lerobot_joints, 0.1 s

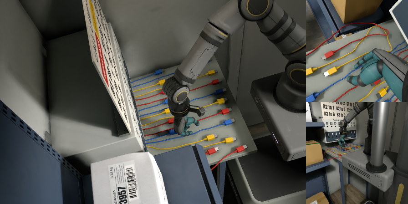R joints 48 39 52 108 -30 49 -1, 419 0 907, -57 -8 -82, 76 33 -56, 14, tips 13 21 105, 12 58 106, 5 37 62. Torso joints 579. Base. Camera 509 484 1883, 2 -55 -84, -96 23 -17
{"j1.pos": 47.9, "j2.pos": 39.4, "j3.pos": 51.9, "j4.pos": 108.4, "j5.pos": -30.0, "j6.pos": 49.3, "j7.pos": -1.0, "grip.pos": 18, "thumb_x.pos": 12.6, "thumb_y.pos": 20.6, "thumb_z.pos": 104.8, "index_x.pos": 12.2, "index_y.pos": 58.4, "index_z.pos": 106.0, "middle_x.pos": 5.1, "middle_y.pos": 36.8, "middle_z.pos": 62.4, "t1.pos": 579.2, "forward.pos": 0.0, "left.pos": 0.0, "turn_left.pos": 0.0}

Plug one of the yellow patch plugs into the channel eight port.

{"j1.pos": 39.2, "j2.pos": 35.2, "j3.pos": 43.8, "j4.pos": 106.0, "j5.pos": -31.2, "j6.pos": 50.8, "j7.pos": 19.4, "grip.pos": 18, "thumb_x.pos": 12.6, "thumb_y.pos": 20.0, "thumb_z.pos": 104.8, "index_x.pos": 12.0, "index_y.pos": 58.1, "index_z.pos": 105.9, "middle_x.pos": 5.0, "middle_y.pos": 36.1, "middle_z.pos": 62.1, "t1.pos": 579.2, "forward.pos": 0.1, "left.pos": -0.1, "turn_left.pos": 0.0}
